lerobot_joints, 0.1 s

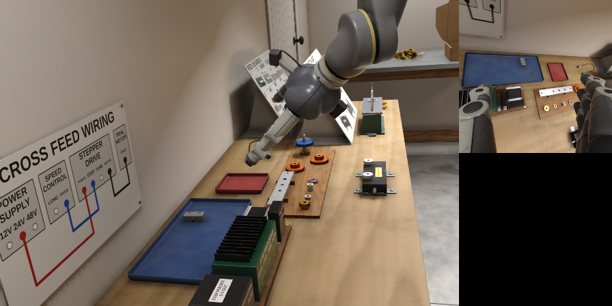R joints -36 20 5 136 88 -48 47, 544 198 250, 75 -15 -64, 7 -95 31, 152, tips 0 -92 176, 30 90 178, 0 90 178, -30 90 178. Torso joints 881. Base. Camera 50 990 520, 58 -75 -32, -81 -58 -11
{"j1.pos": -36.2, "j2.pos": 19.5, "j3.pos": 5.4, "j4.pos": 136.0, "j5.pos": 87.8, "j6.pos": -47.6, "j7.pos": 46.7, "grip.pos": 100, "thumb_x.pos": 0.0, "thumb_y.pos": -92.4, "thumb_z.pos": 176.0, "index_x.pos": 30.3, "index_y.pos": 90.1, "index_z.pos": 178.2, "middle_x.pos": 0.0, "middle_y.pos": 90.1, "middle_z.pos": 178.2, "ring_x.pos": -30.3, "ring_y.pos": 90.1, "ring_z.pos": 178.2, "t1.pos": 880.9, "forward.pos": 0.0, "left.pos": 0.0, "turn_left.pos": 0.0}

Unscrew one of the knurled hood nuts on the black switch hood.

{"j1.pos": -36.4, "j2.pos": 19.5, "j3.pos": 5.5, "j4.pos": 136.1, "j5.pos": 88.0, "j6.pos": -47.9, "j7.pos": 46.8, "grip.pos": 100, "thumb_x.pos": 0.0, "thumb_y.pos": -92.3, "thumb_z.pos": 176.1, "index_x.pos": 30.3, "index_y.pos": 90.1, "index_z.pos": 178.2, "middle_x.pos": 0.0, "middle_y.pos": 90.1, "middle_z.pos": 178.2, "ring_x.pos": -30.3, "ring_y.pos": 90.1, "ring_z.pos": 178.2, "t1.pos": 880.9, "forward.pos": 9.3, "left.pos": -0.2, "turn_left.pos": -3.1}
